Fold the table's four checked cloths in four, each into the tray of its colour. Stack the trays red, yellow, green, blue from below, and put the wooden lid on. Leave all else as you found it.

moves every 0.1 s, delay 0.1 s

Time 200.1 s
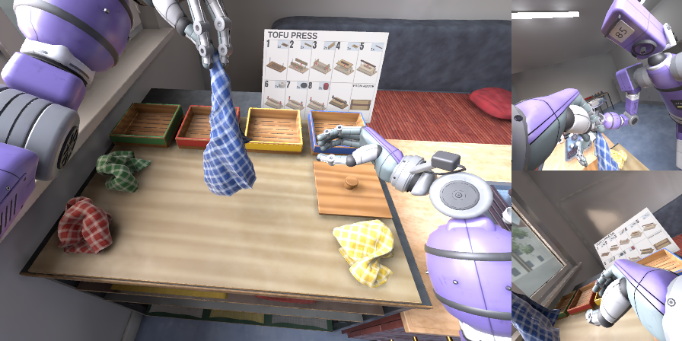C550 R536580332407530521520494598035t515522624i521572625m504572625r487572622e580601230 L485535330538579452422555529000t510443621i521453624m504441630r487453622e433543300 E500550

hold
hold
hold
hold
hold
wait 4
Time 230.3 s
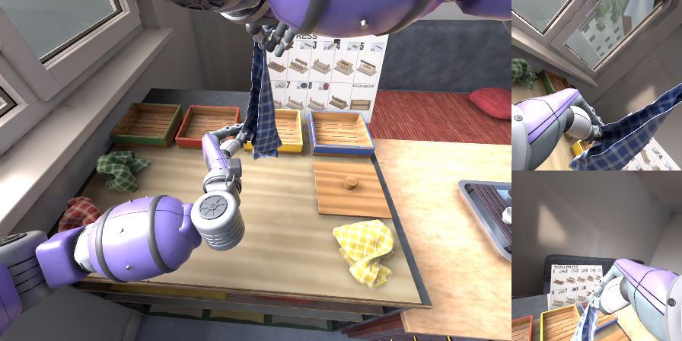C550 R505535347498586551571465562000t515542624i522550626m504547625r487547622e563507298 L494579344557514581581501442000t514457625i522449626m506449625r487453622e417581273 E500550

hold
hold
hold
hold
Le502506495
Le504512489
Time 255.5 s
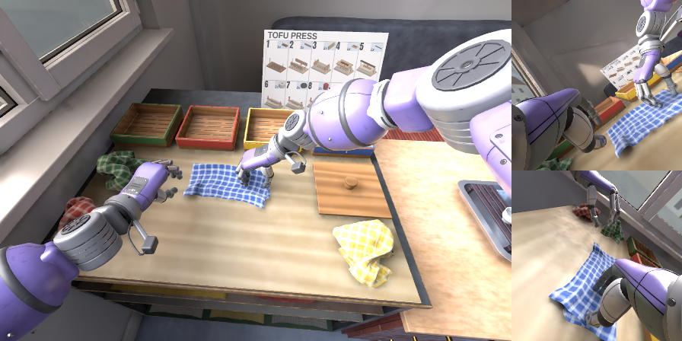C550 R501629346500600500401500517040t515519625i521574626m504574626r487573622e560533302 L451611333515582556480558421020t515471624i521436625m504436625r487435622e390577231 E500550

Rt500506500i500494500m500494500r500494500
Rt500507499i500495500m500495500r500494500
R500502499t500507500i500494500m500494500r500494500
Rt500507500i500494500m500494500r500494500
Rt500506500i500494500m500494500r500494500
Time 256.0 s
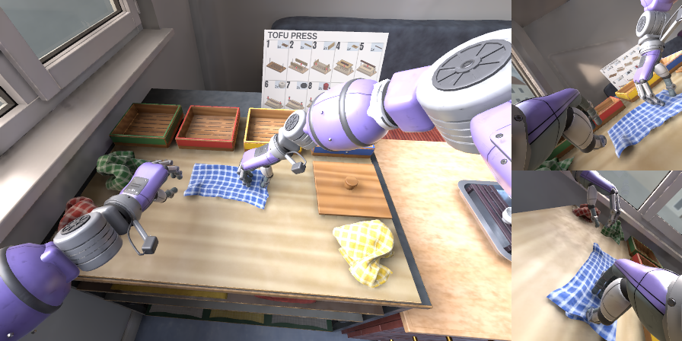C550 R501629346500600500401500517026t515525625i521566626m504565626r487564622e560533302 L451611333515582556480558421020t515471624i521436625m504436625r487435622e390577231 E500550

R499503500t500507499i500493499m500494499r500494500
Rt500508499i500494499m500494499r500494500
Ri500494500m500495500r500494500
Rm500496500r500494500
Rt500505500i500496500m500496500r500494500
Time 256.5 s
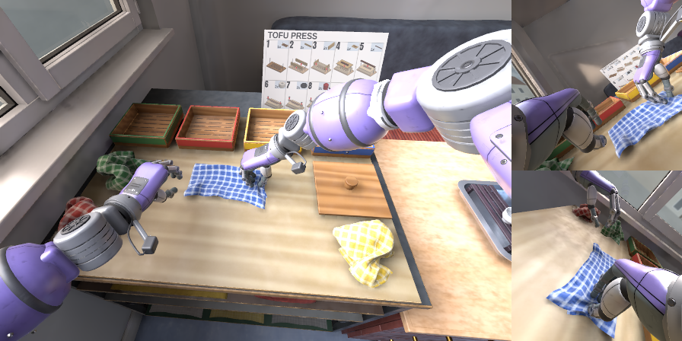C550 R501629346500600500401500517011t515532625i521558625m504557625r487556622e560533302 L451611333515582556480558421020t515471624i521436625m504436625r487435622e390577231 E500550

Rt500505500i500494500m500495500r500494500
Rt500506500i500494500m500495500r500494499
Rt501507499i500494499m500495500
Rt501508499i500494498m500495500
Rt501511497i499494498m500497499
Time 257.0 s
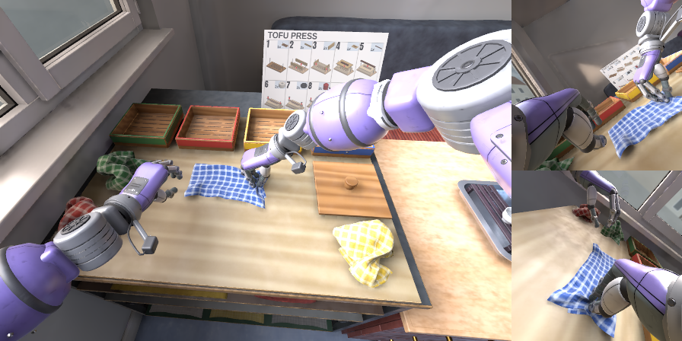C550 R501629346500600500401500517000t514536625i521550626m504551626r487547621e560533302 L451611333515582556480558421020t515471624i521436625m504436625r487435622e390577231 E500550

R500502499t503527489i498485494m501493496
Rt506541478i496476488m501488493
R500503500t507544474i497474485m501487492
Ri499474486
Rt507543475
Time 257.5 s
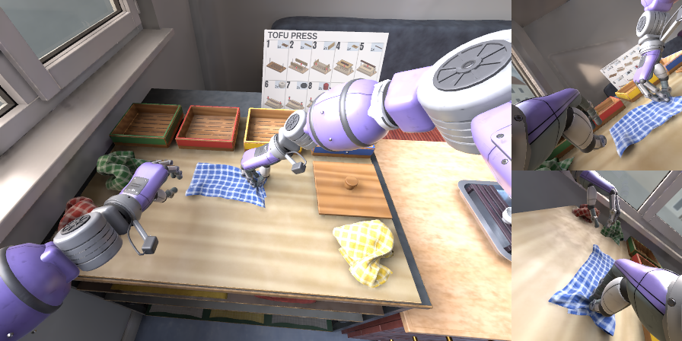C550 R501629346499600500401499517000t514539625i521548625m507551626r487547621e560533302 L451611333515582556480558421020t515471624i521436625m504436625r487435622e390577231 E500550

hold
hold
R501502499
R501500499
R500497500t508540476
R499491500e504496500
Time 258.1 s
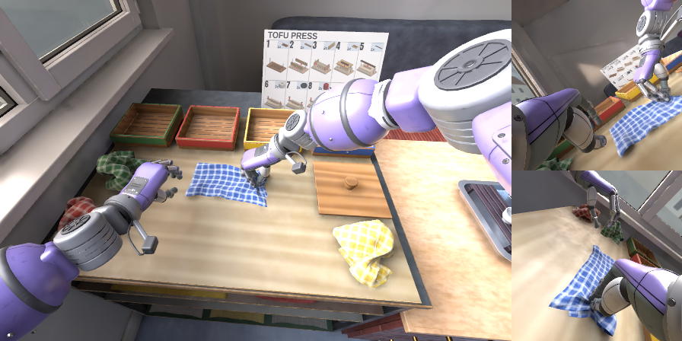C550 R501629346499600500401499517000t513540624i521549625m506551626r487547621e561533302 L451611333515582556480558421020t515471624i521436625m504436625r487435622e390577231 E500550

R498485500t508541476m499485492e506491499
R498481500e507489499
R496479500e506489499
R494477500500501502500e508488498
R492474500501501504500t509540476e508486498
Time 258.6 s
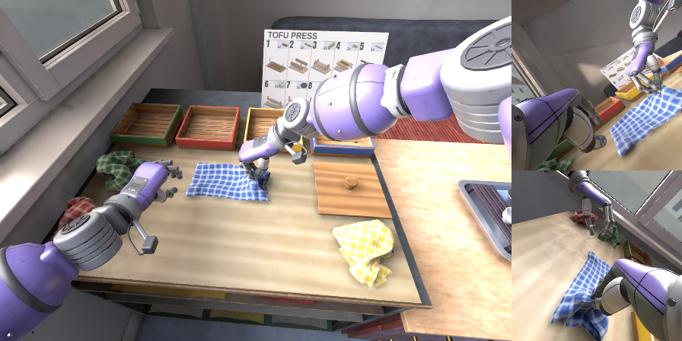C550 R500620346499600500401499517000t512542623i521548625m503551625r487547621e563529301 L451611333515582556480558421020t515471624i521436625m504436625r487435622e390577231 E500550

R489470500501502505500e506483498
R486466500501502505500e503480498
R485465499501502504500m503485492e503480497
R487465499500502504500e503481497
R490463500501502505500e506480496
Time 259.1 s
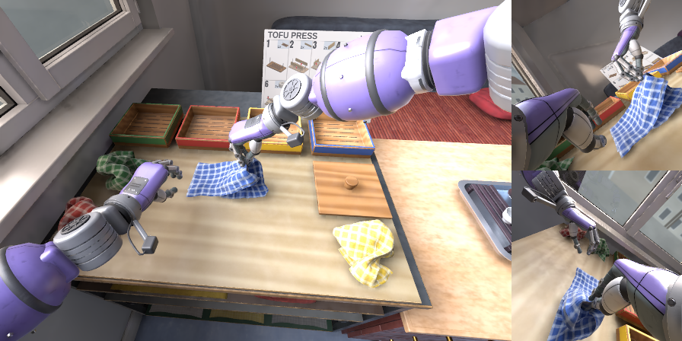C550 R493604346492600502402491520000t512543623i521548625m502550626r487547621e566520300 L451611333515582556480558421020t515471624i521436625m504436625r487435622e390577231 E500550

R494465500501503505500
R497461501501506505500
R499462499501508505500
R501461499502510506500
R501461499502510506500
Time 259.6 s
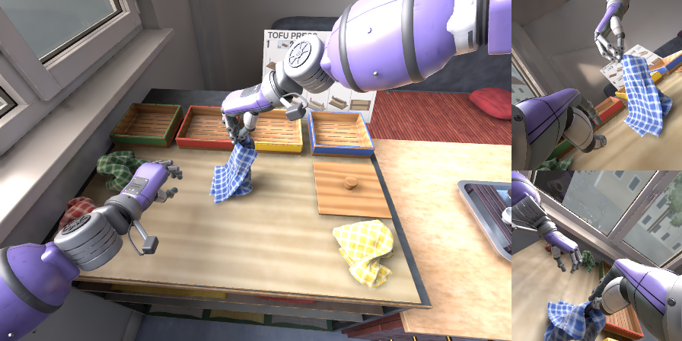C550 R490584346483598506406482529000t512543623i521548625m502550626r487547621e570508296 L451611333515582556480558421020t515471624i521436625m504436625r487435622e390577231 E500550

R501467499501510505500
R501474499501511505500
R502482499502513503500
R504486500502515502500
R508490501502517502500
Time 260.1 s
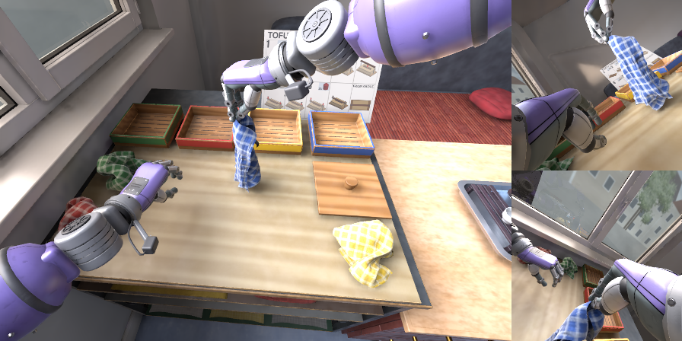C550 R491570346477596513416474547000t512543623i521548625m502550625r487547621e573494290 L451611333515582556480558421020t515471624i521436625m504436625r487435622e390577230 E500550

R513491503501518502500
R518491504501518501500
R520492505502518501500e498482487
R524493505502518501500e508491489
R527495506502517501500e514497491
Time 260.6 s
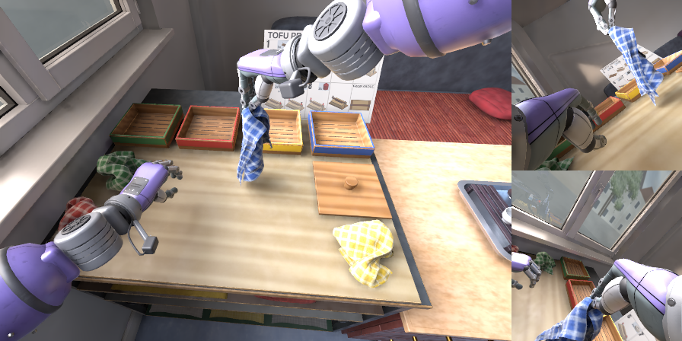C550 R499565348480595523435470570000t513543623i521549625m502550625r487547621e570483283 L451611333515582556480558421020t515471624i521436625m504436625r487435622e390577231 E500550

R531496507502517501500i496474485e516499492
R530498507501517501500e517501493
R525499506501514501500e516504495
R519500504501511501500e514506497
R510499502
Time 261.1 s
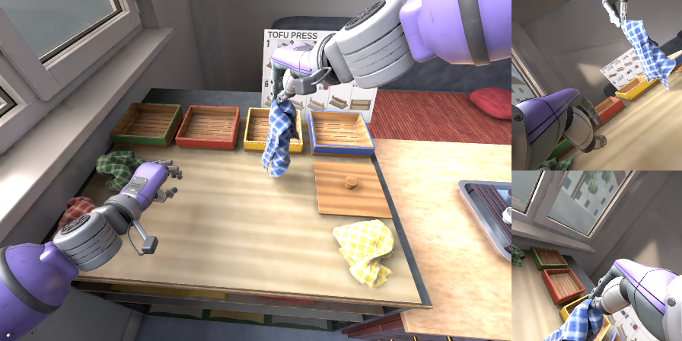C550 R514563351485594530458466584000t513543623i522549625m502549625r487547621e579482279 L451611333515582556480558421020t515471624i521436625m504436625r487435622e390577231 E500550

R504500501500502500500
hold
hold
hold
hold
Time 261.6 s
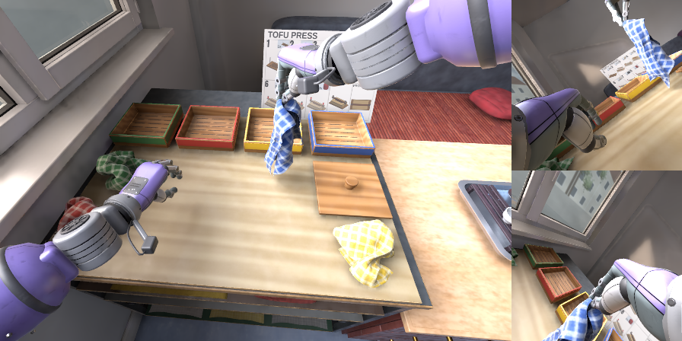C550 R515563352486594531461466586000t513543623i522549625m502549625r487547621e581483279 L451611333515582556480558421020t515471624i521436625m504436625r487435622e390577231 E500550

hold
hold
hold
hold
hold
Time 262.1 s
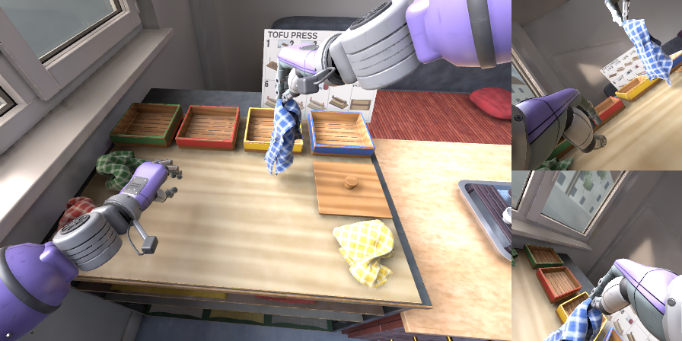C550 R515563352486594531461466586000t513543623i522549625m502549625r487547621e581483279 L451611333515582556480558421020t515471624i521436625m504436625r487435622e390577231 E500550

hold
hold
hold
hold
hold
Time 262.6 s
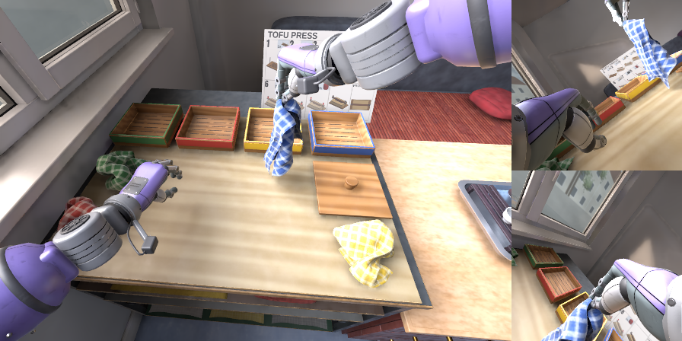C550 R515563352486594531461466585000t513543623i522549625m502549625r487547621e581483279 L451611333515582556480558421020t515471624i521436625m504436625r487435622e390577231 E500550

hold
hold
hold
hold
hold
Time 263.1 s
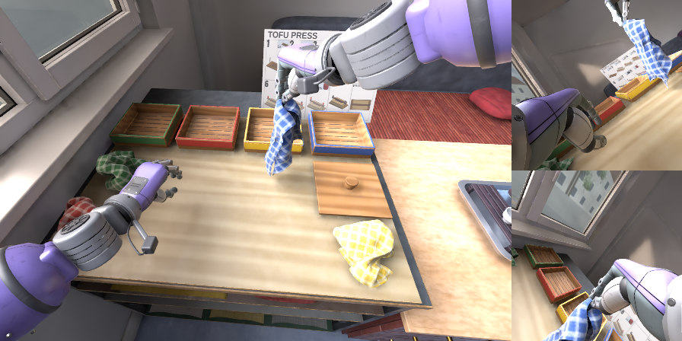C550 R515563352486594531461466585000t513543623i522549625m502549625r487547621e581483279 L451611333515582556480558421020t515471624i521436625m504436625r487435622e390577231 E500550

hold
hold
hold
hold
hold
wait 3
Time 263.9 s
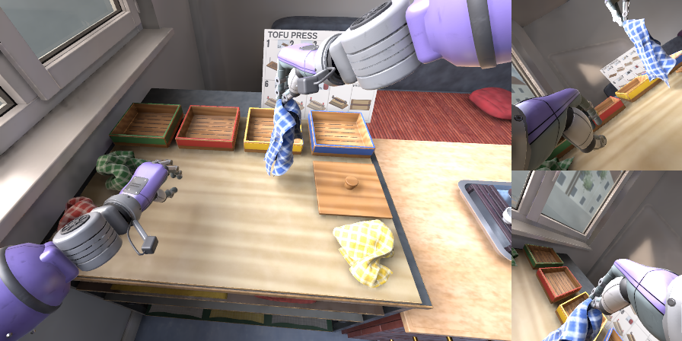C550 R515563352486594531461466585000t513543623i522549625m502549625r487547621e581483279 L451611333515582556480558421020t515471624i521436625m504436625r487435622e390577231 E500550

hold
hold
hold
R499498499500498500500 L502499501498501497500t500504500i500496500m500496500r500496500
R498496499501495501500e509505499 L504498502496502494500t500509500i500491500m500491500r500491500
R497493499501492502500e513507498 L505496504494504490500t500509500i500491500m500491500r500491500
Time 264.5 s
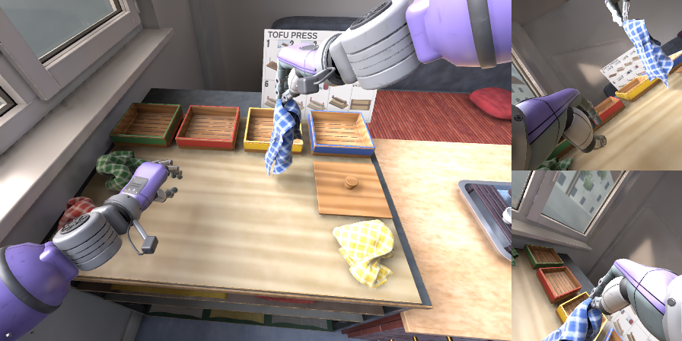C550 R515563351486594531460466585000t513543623i522549625m502549625r487547621e581483279 L451611333516582555481557420021t515471624i521435625m504435625r487434622e390577231 E500550

R496492499501490502500 L507495505492505487500
R495491498502490502500 L507494505491505485500t500503500i500497500
R495491498502489502500 L507494505490505485500m500499500
R495491499502489502500 L508495505491505485500
R495491499501489502500 L508495505491505485500
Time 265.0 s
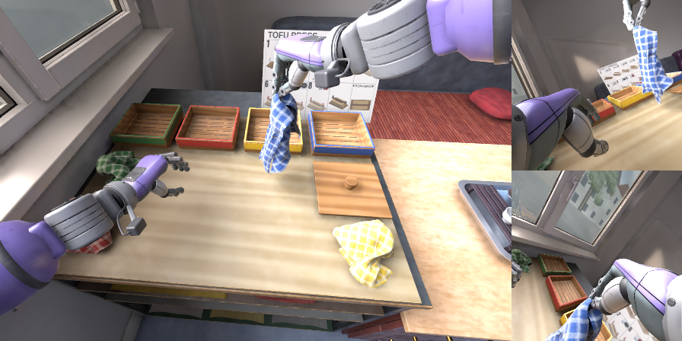C550 R513559351478593530447462576000t513543623i522549625m502549625r487547621e587486277 L456609335539583540486549414039t515480624i521426625m504426625r487425622e386570238 E500550

R495491498501489503500 L508496505491505485500
R495491498501489503500 L507495505491505486500
R495491498502489502500i496475486 L508495505491505486500
R495490499502489502500 L509495506490505485500
R495491499501489502500 L509496505490505485500
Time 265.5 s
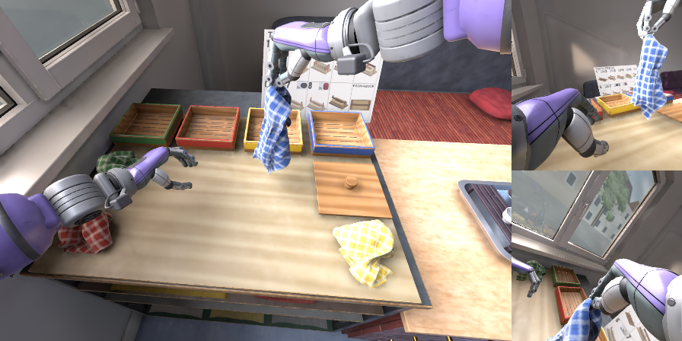C550 R510555350469591527436459565000t513543623i522548625m502549625r487547621e590489277 L460606337560576525489539408040t515481624i521426625m504426625r487425622e383561247 E500550

R495492499501489503500 L507496505491504485500
R494492499501490503500 L507497505491504486500
R495491498502490502500 L508497505491505486500e508481527
R495490498502489502500 L508497505491506486500e510487525
R495491499501489502500 L509498504490506486500
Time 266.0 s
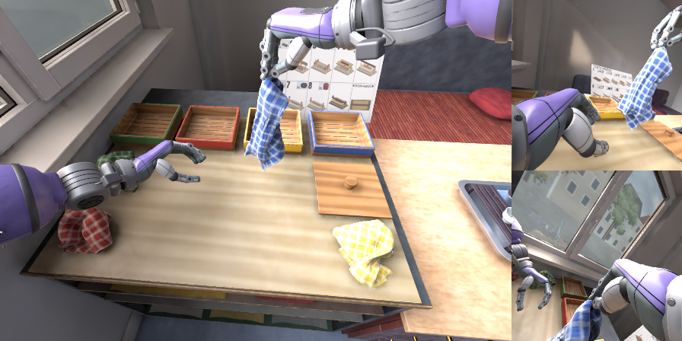C550 R506549349461589523426454549000t512543623i521547625m502550626r487547621e592492278 L466603339581558506490525404040t515481624i521426625m504426625r487425622e385547262 E500550

R494491499501489502500e502512506 L509497505490505486500
R494491499502489503500e503515507 L509497505490505485500
R495491499502489503500e502514507 L509498505491505485500
R495491499501488502500m503485492 L510497504491505485500
R494491499501489502500 L510497504491504486500
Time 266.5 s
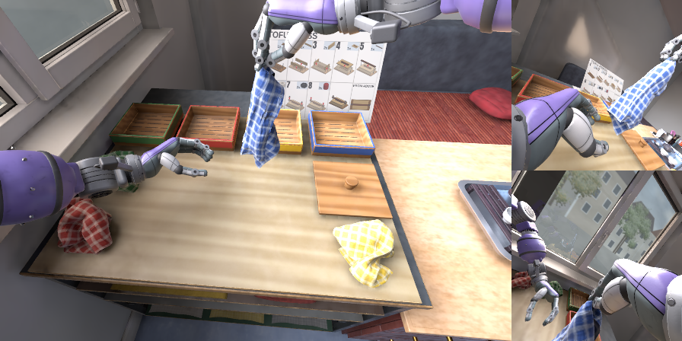C550 R504545348454587518420450534000t512543623i521547624m502550626r487547621e592497280 L470601341592537491485512402040t515481624i521426625m504426625r487425622e391545272 E500550

R494491498501489502500 L510498504490505485500
R495493499501491502500 L508498504492504488500
R497495499501493502500 L506499503495503491500
R498497500 L503499502497501495500
hold
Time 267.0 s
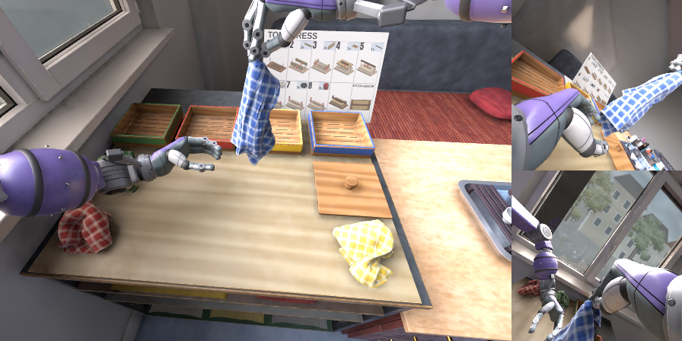C550 R501541347449585511417447518000t512543623i521546624m504551627r487547621e590500284 L475598342597512479479501402040t515481624i521426625m504426625r487425622e398549279 E500550

R500500500500499500500
hold
R500500500
hold
hold
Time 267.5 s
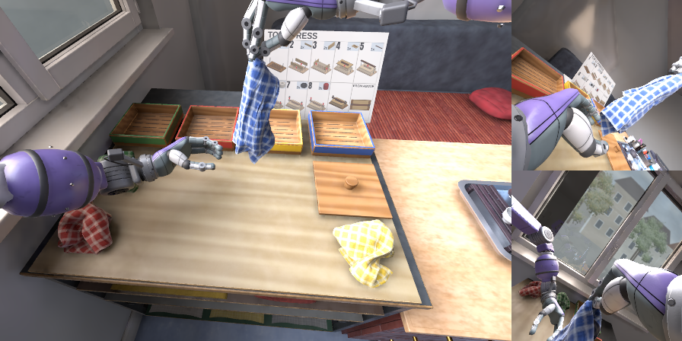C550 R501540347448585509417447515000t512543623i521546624m504551627r487547621e590500284 L476598343597509478478500402040t515481624i521426625m504426625r487425622e398550279 E500550

hold
hold
hold
hold
hold
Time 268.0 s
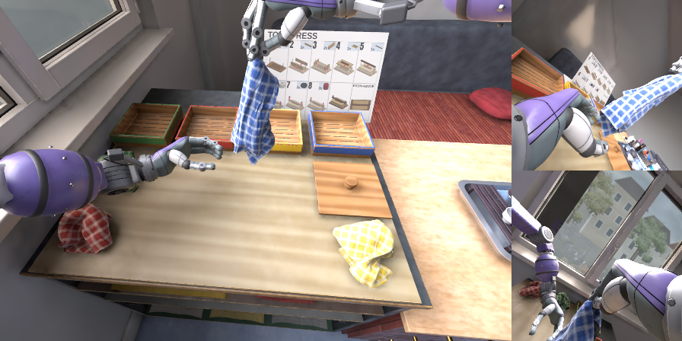C550 R501540347448585509417447515000t512543623i521546624m504551627r487547621e590500284 L476598343597509478478500402040t515481624i521426625m504426625r487425622e398550279 E500550

hold
hold
hold
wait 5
R501498496500497500500 L503500500500501498500
R502496492500493500500 L505499500499502496500
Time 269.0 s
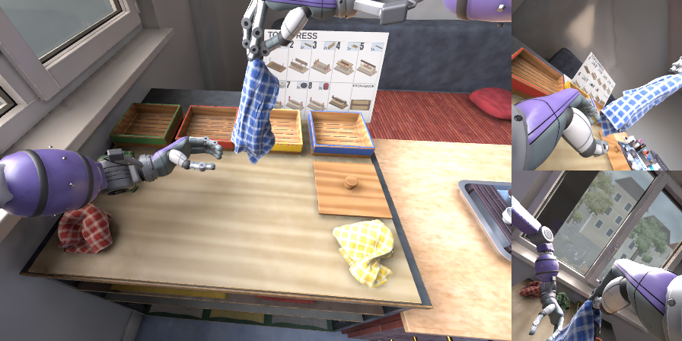C550 R501540347448585509417447515000t512543623i521546624m504551627r487547621e590500284 L476598343597509479478500402040t515481624i521426625m504426625r487425622e398550279 E500550

R503493488500489500500 L508498500498504493500
R503491486500486500500 L509497501498505491500
R504490484500484500500 L511498501497505490500
R504490484500484500500 L510498500497504490500
R503492486500486500500 L509497500498503491500
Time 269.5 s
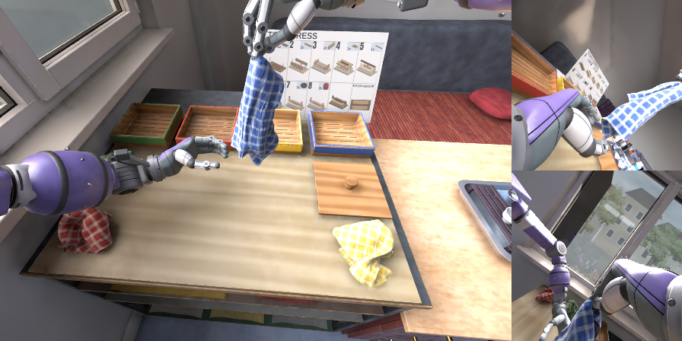C550 R502537341447585499415447499000t512543623i521546624m504551627r487547621e589500285 L480597342596496472472500404040t515481624i521426625m504426625r487425622e404554282 E500550

R502494490500490499500 L506498500499503494500
R501497495t509539476 L503499500499502497500
R500499498500498500500 L501500500
R500500500
hold
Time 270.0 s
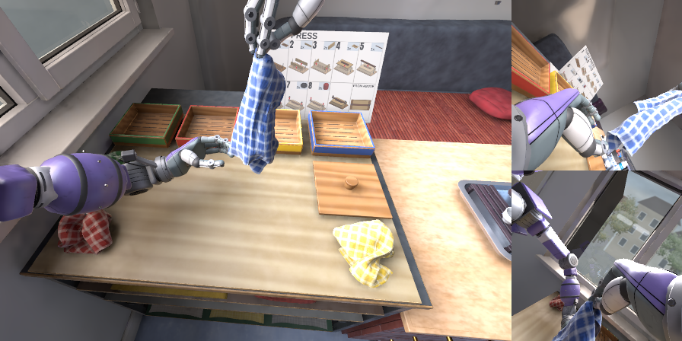C550 R503534336448585492416448486000t511544623i521546624m504552627r487547621e587500286 L482596342594486468468500405040t515481624i521426625m504426625r487425622e408557284 E500550

hold
hold
hold
hold
hold
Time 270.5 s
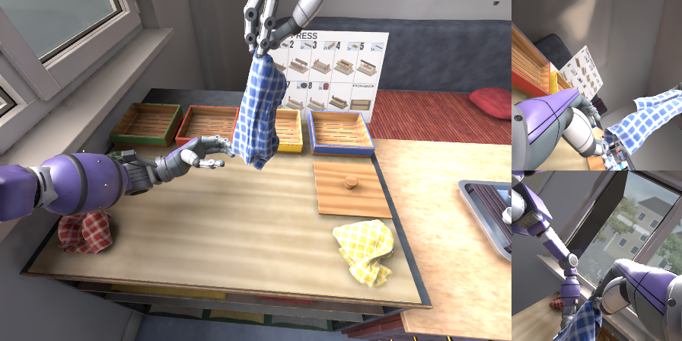C550 R503534336448585492416447486000t511544623i521546624m504552627r487547621e587500286 L482596342594486468468500405040t515481624i521426625m504426625r487425622e408557284 E500550

hold
hold
hold
hold
hold
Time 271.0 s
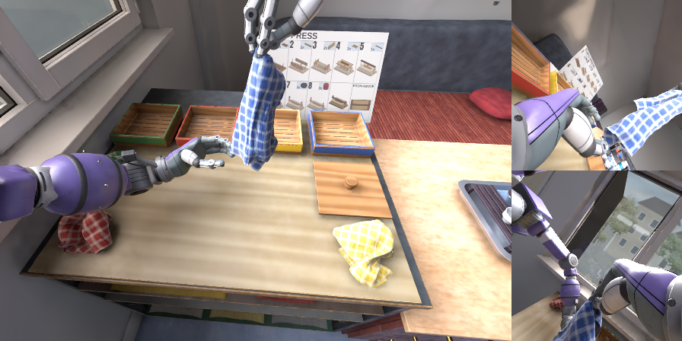C550 R503534336448585492416447486000t511544623i521546624m504552627r487547621e587500286 L482596342594486468468500405040t515481624i521426625m504426625r487425622e408557284 E500550

hold
hold
hold
hold
hold
hold
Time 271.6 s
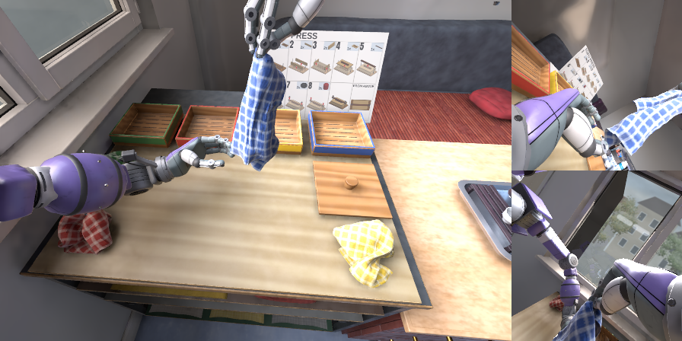C550 R503534336448585492416447486000t511544623i521546624m504552627r487547621e587500286 L482596342594486468468500405040t515481624i521426625m504426625r487425622e408557284 E500550

hold
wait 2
L504500499
L508500497
L513500495
L517500495
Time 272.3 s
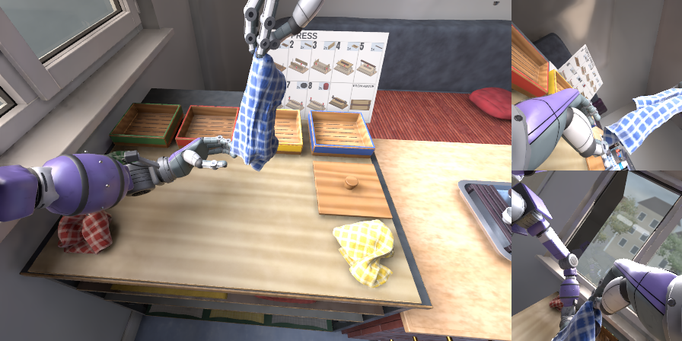C550 R503534336448585492416447486000t511544623i521546624m504552627r487547621e587500286 L484596342594486468468500405040t515481624i521426625m504426625r487425622e408557284 E500550

L519499494
L519499494
L518500493e503500502
L519500493e504500503
L519499494
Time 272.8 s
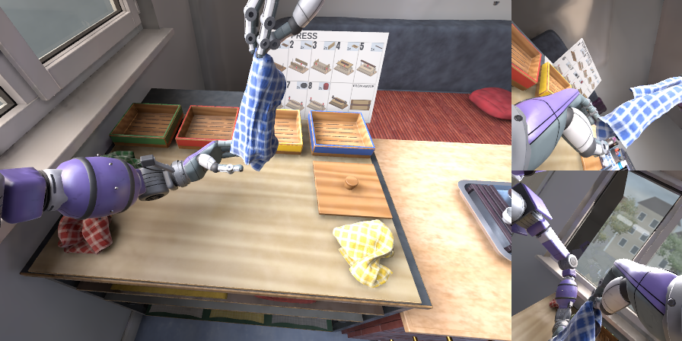C550 R503534336448585492416447486000t511544623i521546624m504552627r487547621e587500286 L494595338594486468468500405040t515481624i521426625m504426625r487425622e409558284 E500550

L519499494
L515499495
L511500496
hold
hold
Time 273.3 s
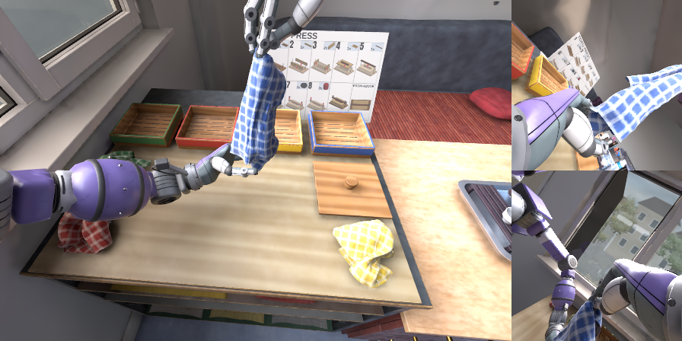C550 R503534336448585492416447486000t511544623i521546624m504552627r487547621e587500286 L502595336594486468468500405040t515481624i521426625m504426625r487425622e411559285 E500550

L500500500
hold
Lt500497500i500502500m500503500r500503500
Lt500494500i500504500m500505500r500505500
Li500504500m500505500r500505500
Lt500495500i500504500m500505500r500505500
Lt500496500i500504500m500505500r500505500
Lt500496500i500504500m500505500r500505500
